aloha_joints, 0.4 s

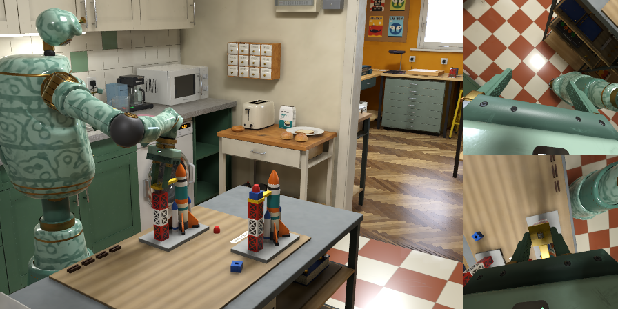R joints 60 68 -73 123 122 -123 67, 302 -333 223, -23 -12 -96, -48 87 0, 39. L joints -53 48 58 132 109 -88 0, 264 443 271, 43 -25 -87, -51 -86 0, 110. Torso joints 465. Base. Camera -154 -1830 759, 42 87 -27, 90 -43 0
[-0.928, 0.845, 1.009, 2.304, 1.895, -1.532, -0.008, 1.00, 1.040, 1.193, -1.270, 2.150, 2.127, -2.140, 1.176, 0.36, 0.465, 0.000, 0.000, 0.000]

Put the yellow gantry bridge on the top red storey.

[-0.928, 0.845, 1.009, 2.304, 1.895, -1.532, -0.008, 1.00, 0.994, 1.180, -1.273, 2.133, 2.052, -2.096, 1.149, 0.47, 0.465, 0.000, 0.000, 0.000]
